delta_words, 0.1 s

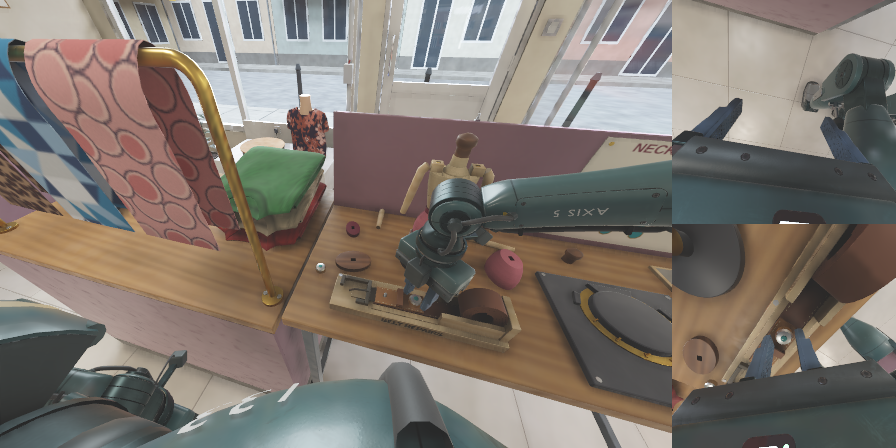R 157 383 237, 0 100 0, 55 0 -84, 31. L -310 614 76, 0 100 -1, 97 0 -26, 110. Base. Camera 1222, 0 65 76, 100 0 0

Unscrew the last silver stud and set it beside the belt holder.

R right 0 cw 31 L right 0 B500500500
